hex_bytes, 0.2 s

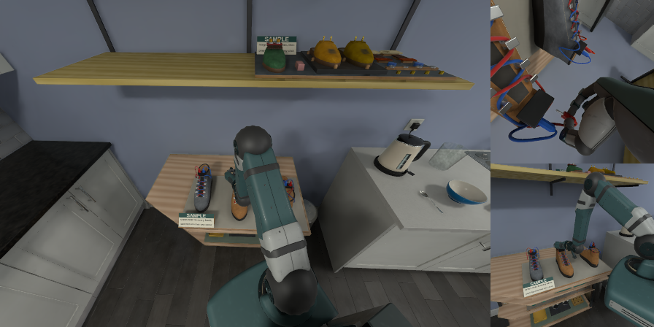R -44 680 668, 33 21 92, -94 -2 34, 1, tips 18 33 107, 21 53 110, 7 45 63. Base. Head -25 44. Camera 900, 0 69 73, 100 0 0

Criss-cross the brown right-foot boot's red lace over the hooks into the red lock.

82A7F97F3800800800FFF800800800800800800800800800800800800800800
